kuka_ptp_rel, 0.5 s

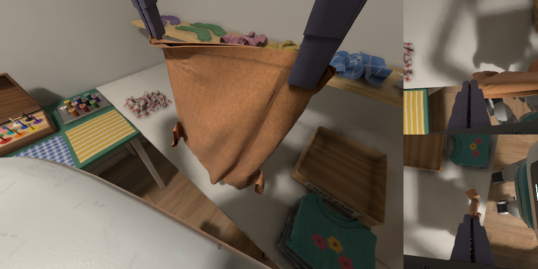R joints 146 8 -91 82 -41 108 8, 306 -10 1222, 8 -10 -99, -94 33 -11, 3. L joints 141 49 -91 97 -58 110 -140, 389 236 1221, 23 -8 -97, -25 -97 2, 2. Torso joints 316. Base. Head 24 49. Camera 141 32 1281, 60 26 -76, 41 -91 0

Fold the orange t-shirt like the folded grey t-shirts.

R: PTP_REL {A1 -1.76, A2 1.58, A3 0.44, A4 2.91, A5 1.45, A6 -2.44, A7 1.54}
R: GRIP(0.5)
L: PTP_REL {A1 -0.65, A2 2.16, A3 0.29, A4 3.64, A5 -0.03, A6 -0.64, A7 0.61}
L: GRIP(0.0)
